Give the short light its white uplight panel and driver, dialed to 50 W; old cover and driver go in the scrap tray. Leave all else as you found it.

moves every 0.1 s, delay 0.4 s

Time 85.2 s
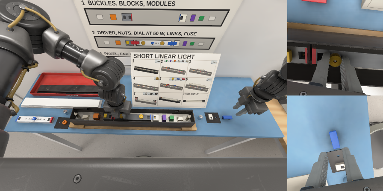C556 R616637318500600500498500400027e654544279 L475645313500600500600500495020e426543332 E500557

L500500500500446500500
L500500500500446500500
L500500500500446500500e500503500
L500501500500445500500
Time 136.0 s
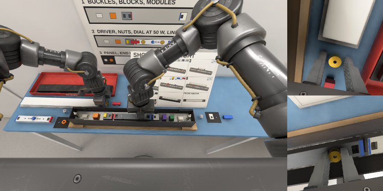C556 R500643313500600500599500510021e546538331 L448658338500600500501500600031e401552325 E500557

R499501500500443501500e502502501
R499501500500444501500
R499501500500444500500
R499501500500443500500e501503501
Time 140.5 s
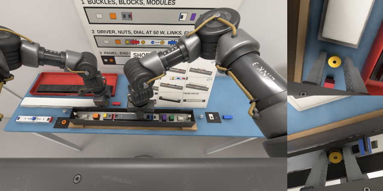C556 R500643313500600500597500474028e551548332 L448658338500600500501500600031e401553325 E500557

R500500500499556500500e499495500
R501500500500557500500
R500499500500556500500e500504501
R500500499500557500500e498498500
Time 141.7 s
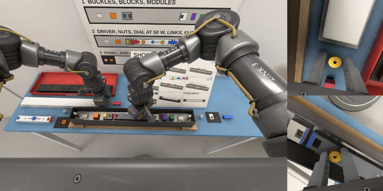C557 R500643313500600500427500432021e551548332 L449658338500600500501500600031e401553325 E500557

R500500500500446500500e495488499
R500500500500446500500
R500500500500446500500
R500500500500447500500
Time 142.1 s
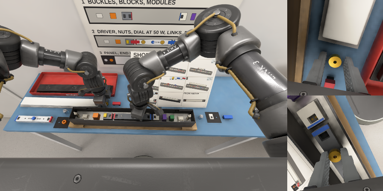C556 R500643313500600500479500402021e550546332 L448658338500600500501500600031e401553325 E500557

R500500500500447500500e495489498
R500500500500447500500
R500500500500446500500
R500500501500446500500e495489498
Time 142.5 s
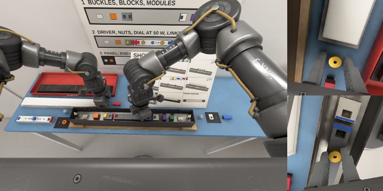C556 R500643313500600500554500416021e548542331 L448659338500600500501500600031e401553325 E500557

R500500501500446500500
R500500501500447500500e500499500
R500500501500447500500
R500500501500447500500
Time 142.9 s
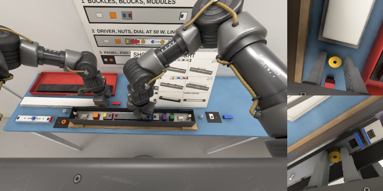C556 R500642313500600500598500478021e546537330 L448658338500600500501500600031e401552325 E500557

R499500501500446500500e501502501
R499500500500446500500
R500500500500447501500
R500500500500447501500e501502500
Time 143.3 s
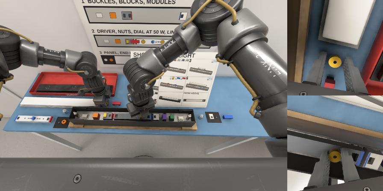C556 R500642313500600500585500553021e545535330 L448658338500600500501500600031e401553325 E500557

R500500500500447500500
R500500500500450500500
R500499500500468500500
R500498500500488500500
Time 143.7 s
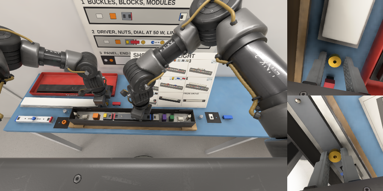C556 R500643313500600500524500597021e544535330 L448658338500600500501500600031e401553325 E500557

R500498500
hold
hold
R500493500 L500491500
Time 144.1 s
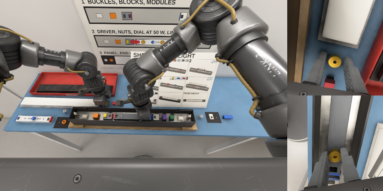C556 R500642313500600500467500594021e544534329 L448658338500600500501500600031e401553325 E500557

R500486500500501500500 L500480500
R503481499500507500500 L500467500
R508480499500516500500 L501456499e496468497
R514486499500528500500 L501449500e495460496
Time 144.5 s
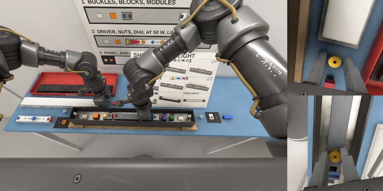C557 R500642313500600500467500594021e544533329 L448658338500600499501501600031e401553325 E500557

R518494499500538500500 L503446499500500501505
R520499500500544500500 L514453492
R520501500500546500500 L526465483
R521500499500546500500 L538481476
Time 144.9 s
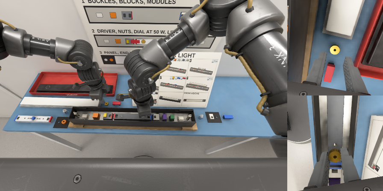C556 R502633313500600500483500598021e547527329 L449642338500600500501500600031e399543324 E500557

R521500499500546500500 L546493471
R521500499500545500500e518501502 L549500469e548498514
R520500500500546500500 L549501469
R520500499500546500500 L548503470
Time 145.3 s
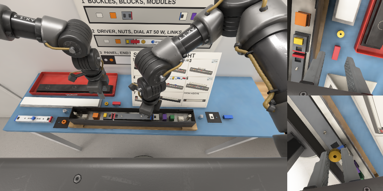C556 R510633313500600500545500589021e556529331 L456625334500600501501499600036e401530323 E500557

R520500499500545500500 L545509471
R520499499500545500500 L534524478
R520500499499546499500e521500500 L521537487
R520500500499546499500e520499499 L509538494
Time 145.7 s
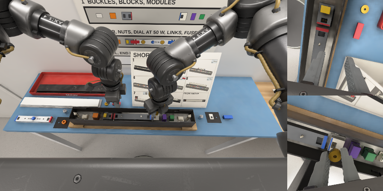C556 R518634313500600500590500543021e565531332 L476625321499600500501500600036e420528329 E500557

R519500500500546500500e520499498 L501531498
R519500499500545500500e519500497 L499521500
R520500499500545500500 L499514499
R521499499500545500500 L500506500
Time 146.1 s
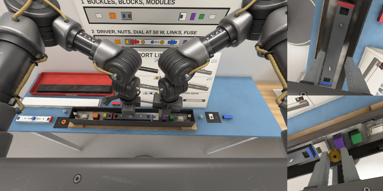C556 R527634312500600500597500477021e573532332 L488636313499600500501500600036e437537332 E500557

R520500499500545500500 L500502500500500500495
R518500499500542500500 L500501500
R515499499499538499500e514497496 L500502500
R510498499499528499500e508495497 L500503500
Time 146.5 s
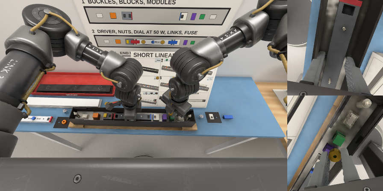C556 R536633312500600500563500422021e583532331 L489644313500600500502500600036e440546332 E500557

R505498500500517500500 L500502500500500500490
R502498500500509500500
R501499500500503500500 L499501500
hold
